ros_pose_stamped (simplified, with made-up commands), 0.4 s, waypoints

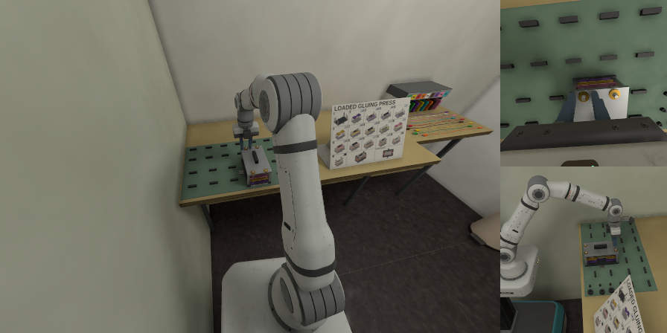R 636 97 944, 0 0 -100, 10 -99 0, 28. Camera 4 142 1456, 69 -7 -72, -10 -99 0
pose: {position: {x: 0.6362, y: 0.0972, z: 0.9445}, orientation: {x: -0.999, y: -0.051, z: -0.001, w: 0.001}}
gripper: {position: 0.0280}

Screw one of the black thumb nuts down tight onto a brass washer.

pose: {position: {x: 0.6285, y: 0.0817, z: 0.9681}, orientation: {x: -0.998, y: -0.064, z: -0.001, w: 0.001}}
gripper: {position: 0.0380}
